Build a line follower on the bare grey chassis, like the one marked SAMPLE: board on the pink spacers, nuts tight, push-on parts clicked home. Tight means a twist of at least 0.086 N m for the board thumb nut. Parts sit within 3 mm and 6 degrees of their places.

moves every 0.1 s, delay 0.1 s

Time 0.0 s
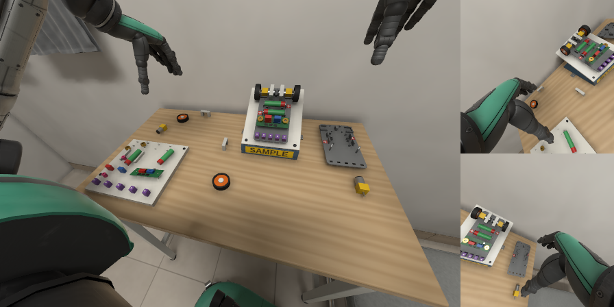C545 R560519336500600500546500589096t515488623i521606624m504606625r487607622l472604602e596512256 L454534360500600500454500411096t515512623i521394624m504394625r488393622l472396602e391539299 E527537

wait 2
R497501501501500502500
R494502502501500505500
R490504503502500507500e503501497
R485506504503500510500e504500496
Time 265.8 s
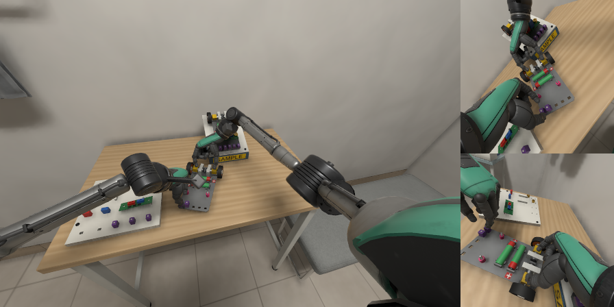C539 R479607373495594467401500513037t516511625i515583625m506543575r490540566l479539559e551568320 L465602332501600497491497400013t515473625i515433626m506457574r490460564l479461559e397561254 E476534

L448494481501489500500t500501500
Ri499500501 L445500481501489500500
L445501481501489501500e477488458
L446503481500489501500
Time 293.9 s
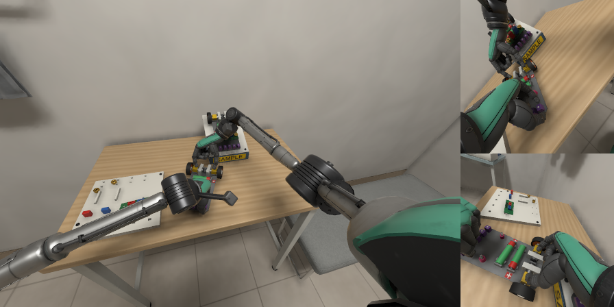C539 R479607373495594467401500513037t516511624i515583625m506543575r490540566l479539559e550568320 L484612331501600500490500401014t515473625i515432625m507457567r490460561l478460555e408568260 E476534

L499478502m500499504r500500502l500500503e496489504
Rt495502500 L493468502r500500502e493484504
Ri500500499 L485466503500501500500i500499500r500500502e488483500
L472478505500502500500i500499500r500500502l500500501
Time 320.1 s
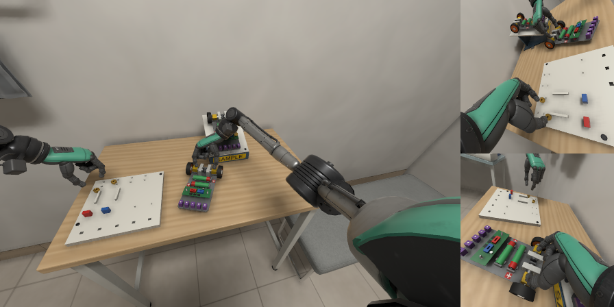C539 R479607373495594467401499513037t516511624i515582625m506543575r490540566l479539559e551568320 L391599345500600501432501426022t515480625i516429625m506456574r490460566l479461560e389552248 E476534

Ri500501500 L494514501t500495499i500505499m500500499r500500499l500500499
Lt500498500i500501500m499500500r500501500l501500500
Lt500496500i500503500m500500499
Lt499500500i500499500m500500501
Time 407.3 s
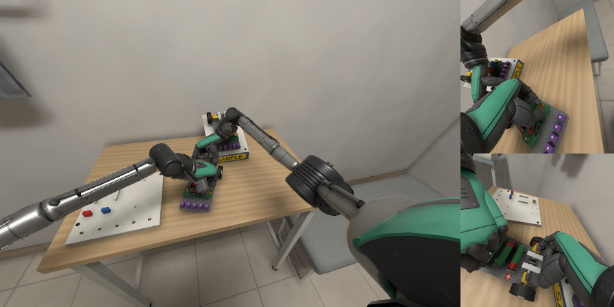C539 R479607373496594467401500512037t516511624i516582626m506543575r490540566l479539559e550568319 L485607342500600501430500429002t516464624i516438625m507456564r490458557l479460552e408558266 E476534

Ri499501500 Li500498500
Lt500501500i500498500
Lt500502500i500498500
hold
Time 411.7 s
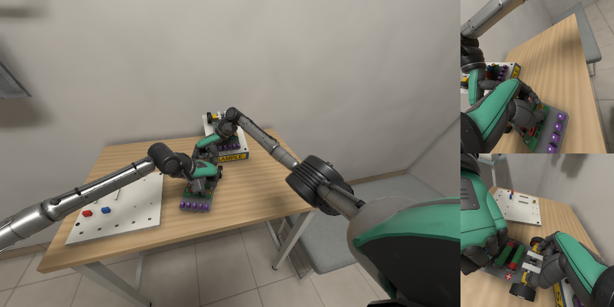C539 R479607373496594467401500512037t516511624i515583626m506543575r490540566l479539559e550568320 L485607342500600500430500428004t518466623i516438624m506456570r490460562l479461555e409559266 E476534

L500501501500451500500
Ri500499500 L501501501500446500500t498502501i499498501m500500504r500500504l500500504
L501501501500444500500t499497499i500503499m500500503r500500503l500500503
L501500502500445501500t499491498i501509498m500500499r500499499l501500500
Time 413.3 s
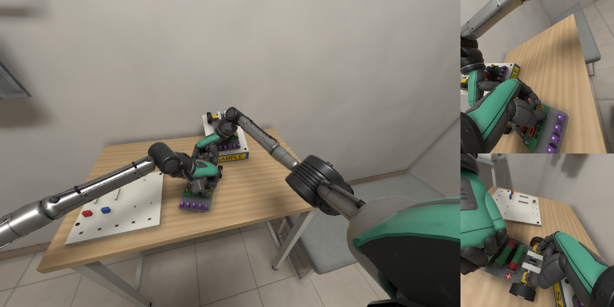C539 R479607373496594467401500512037t516511624i516582626m506543575r490540566l479539559e550568320 L486607342500600501427501432003t520465624i516438625m507456567r491460559l479460554e408557266 E476534

Lt498503500i500496500
Li499498500
Lt498502500i500499500
Ri500500501 L500501501500491500500
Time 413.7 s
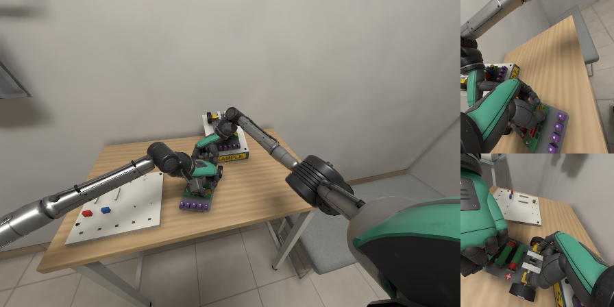C539 R479607373496594467401500512037t516511624i515582625m506543575r490540566l479539559e550568319 L486607342501600500426501432008t518468624i515434625m507456567r491460559l479460554e408558266 E476534

L500502501500473500500e500506497
L499503501500458500500
L500501501500450500500t500502500m500500502r500500502l500500502
L501501501500446500500t497499501i499502500m500500508r499500507l500501506
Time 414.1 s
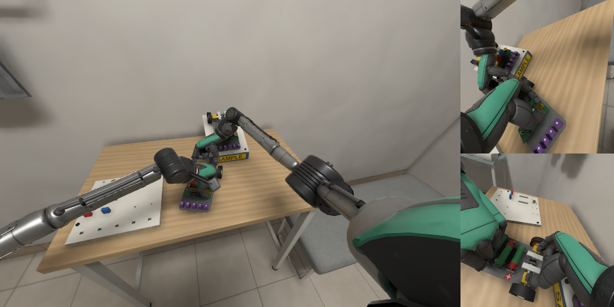C539 R479607373495594467401499512037t516511624i515582626m506543575r490540566l479539559e550568319 L485608342501600500461501408008t518468624i516435625m507456567r491460559l479460554e409560265 E476534

Ri501501500 L501500502500444501500t497498501i499504500
L501500502500448501500e537508516
L501499501501468501500t500499500i500501500
Lt501494498i501505498m499500499r500500499l501500499
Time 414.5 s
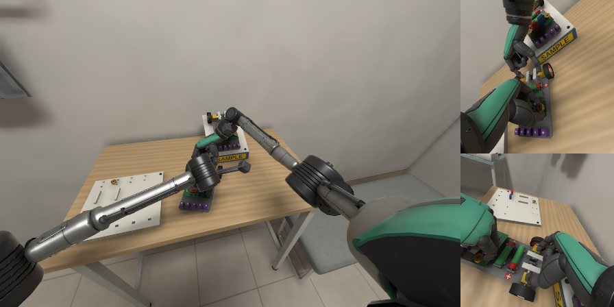C539 R479607373495594467401499512037t516511624i515583626m506543575r490540566l479539559e550568319 L485608342501600501534501406006t514468625i515437626m507456574r490460566l478461560e420565270 E476534

Lt502489496i502510496m500500497r500500497l501500497
L500500501499504501500t502486496i502513496
L500500501499519500500t501487496m500500497r500500497l501500497
L500500501500533500500m500500497r500500497l501500497
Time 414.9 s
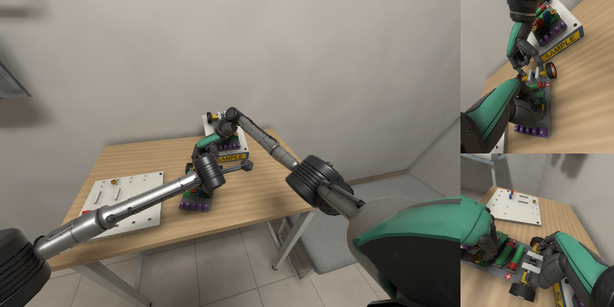C539 R479607373496594467401500512037t516511624i516583626m506543575r490540566l479539559e550568319 L485608342500600501533501405004t516466624i515438625m507456572r490460563l479461557e423565271 E476534

L499500501500540500500m500500497e471491488
Ri499500500 L499500501500542500500m500500497r500500497l500500498
Ri499500499 L499500501500542499500t499488496m500500497r500499497l500500498
L499500501500542499500
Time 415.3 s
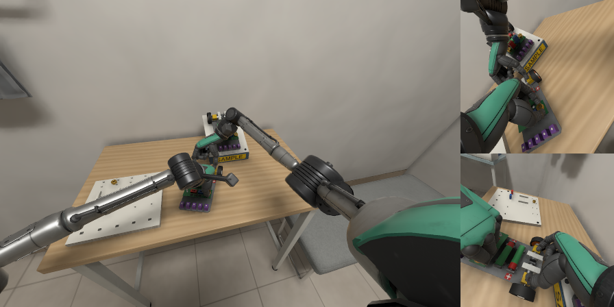C539 R479607373496594467401500512037t516511624i516583626m506543575r490540566l479539559e550568319 L485608342499600501484501401003t517465624i515439625m507456569r490460560l479461554e413562267 E476534

L499500501500542499500i502513496m500500497r500499498l500499498
L500500502500538499500t498492497i502509497m500500498
Ri500500501 L500500502500524499500t499498499i500503499m500500501r500500501l500500501
Lt499501500i500499500
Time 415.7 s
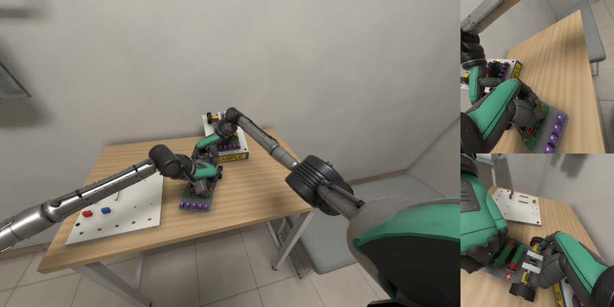C539 R479607373496594467401500512037t516511624i515583625m506543575r490540566l479539559e550568319 L485608342500600501428501430003t519465624i515439625m507456565r490459557l478460552e408559265 E476534

Lt499501500i500498500
Lt499502500i500498500
Li500498500
Lt499501500
Ri501500500 L500501501500496500500i500501500
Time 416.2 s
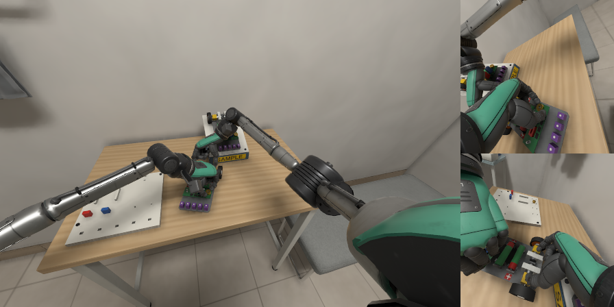C539 R479607373495594467401499512037t516511624i515582626m506543575r490540566l479539559e550568319 L485608342501600501426501433007t518468624i515436625m507456567r490460559l478460554e409559266 E476534

L500501500500480500500t499502500i500501500m500500502r500500502l500500502
L500501500499462500500t499502500e502508498
L500500501499451500500t498503500i499499500r500500503
L501500501500446500500t498500500i499500500m499500506r500500506l501500504
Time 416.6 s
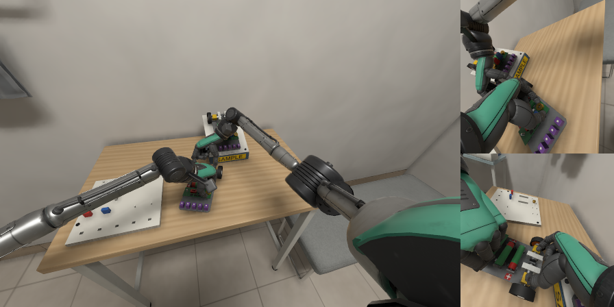C539 R479607373496594467401500512037t516511624i516582626m506543575r490540566l479539559e550568319 L485608342501600500455500411009t517470624i515436625m507456569r490460561l478461555e409560265 E476534

L501499502501443501500t498500500r500500505
Ri499500500 L501500502500444501500t499495499i501505499m500500503r500500502e538510516
L501500501500461501500t500490498i501510498m500500497r500500497l500500498
Lt500498500i500502500m500500501r500500501l500500501
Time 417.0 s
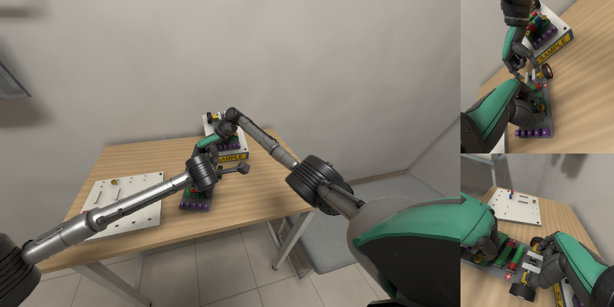C539 R479607373496594467401500512037t516511624i515582626m506543575r490540566l479539559e550568319 L485608342501600501531500405006t515468624i515437625m506456573r490460565l479461559e420565269 E476534

L500500501500497501500r500500501
L499500501500501501500t501496499i501506498m500500501r500499500l501500500
L500501501500514500500t502490497i502512496m500500497r500500497l501500497
L500501501500530500500t501489497i502512496
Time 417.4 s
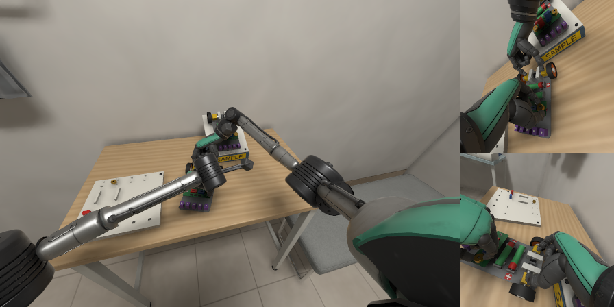C539 R479607373496594467401500512037t516511624i515582626m506543575r490540566l479539559e550568319 L485608342500600501535501406004t515467624i515438625m506456573r490459565l479461559e423566271 E476534

L499500501500539500500t501489496i502512496m500500497r500500497l500500497e471491489
Ri500500499 L499500501500541500500t500489497m500500497r500500497
L500500501500541499500m500500497l500500498
L500501501500541499500t497490497m500500497r500500497l500499498
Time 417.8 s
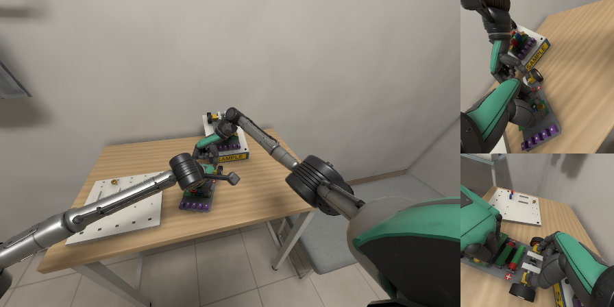C539 R479607373496594467401500512037t516511624i515582625m506543575r490540566l479539559e550568319 L485608342499600501480501402003t518465623i516439625m506456569r490460561l479461555e413563267 E476534

L500501501500542499500m500500497l500499498
L500500500500541499500t496492497i502511497
Ri500500501 L500500500500528499500t498496499i501505499m500500501r500500501
L499500502500513500500t501501500i500499500l500501501
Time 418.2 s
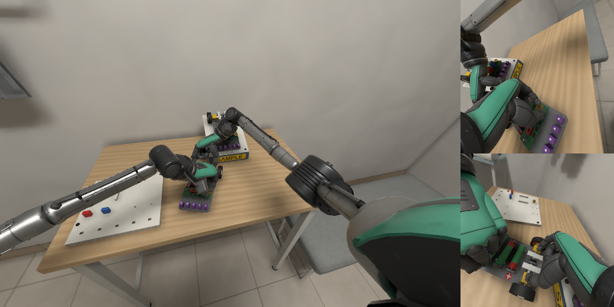C539 R479607373496594467401500512037t516511624i515582625m506543575r490540566l479539559e550568319 L485608342500600501434501425002t518465623i516440624m506456566r491460559l479460553e408559265 E476534

Rt495501500 Lt501501500i500498500
Lt500502500i500497500
hold
Li499499500
L500501501499498500500i499501500
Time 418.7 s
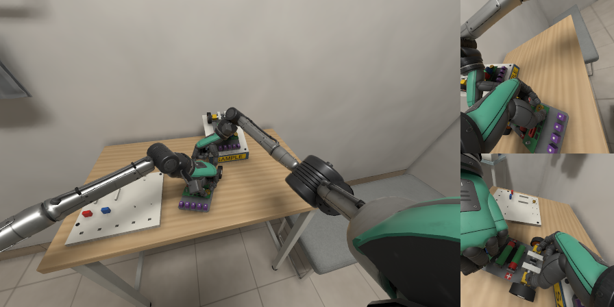C539 R479607373496594467401500512037t516512624i515582625m506543575r490540566l479539559e550568319 L485608342500600501426501433006t519468624i516437625m507456568r491460560l478461554e409559266 E476534

L500502500499483500500e502512495
L499502501499464500500i500501500e505521493
L498501501500450500500t499501500m500500501r500500501l500500501
L499500501500445500500t496502501i500498501m500500506r500500506l501500505
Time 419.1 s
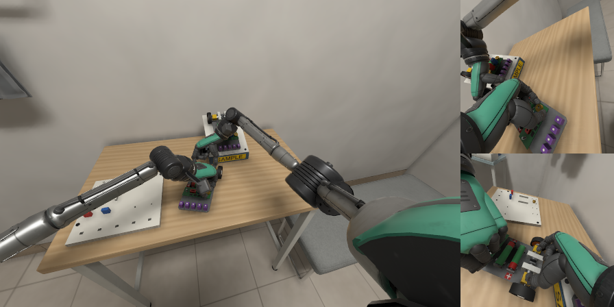C539 R479607373496594467401500512037t516511624i515582626m506543575r490540566l479539559e550568319 L485608342500600500444500417007t519468624i515437625m507456568r491460560l478461554e410563264 E476534

L500499502500444501500t496501500i500500501
L500500502500444501500t498496499i501505499m500500504r499500503
L500500501501459501500t500489497i501512496m500500498r499499498l500500499
Rt496501500 L501500500501481501500t501486496i502515495r500500497l500500497
